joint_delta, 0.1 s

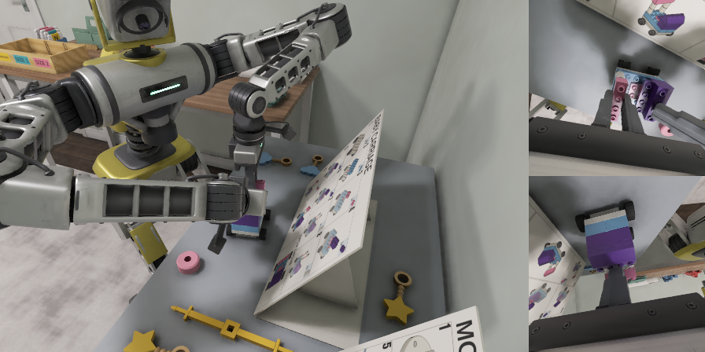R joints 100 31 -113 99 -30 55 94, 352 12 115, -44 63 -64, -82 -57 0, 0. L joints 114 27 -111 125 -77 71 -53, 314 67 107, 1 1 -100, 58 -82 -1, 15. Torso joints 308. Base. Camera 744 -332 574, -55 57 -61, 72 70 0

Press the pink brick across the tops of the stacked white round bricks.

R500499499499498499501500 L495505498501496494497486 B500500500
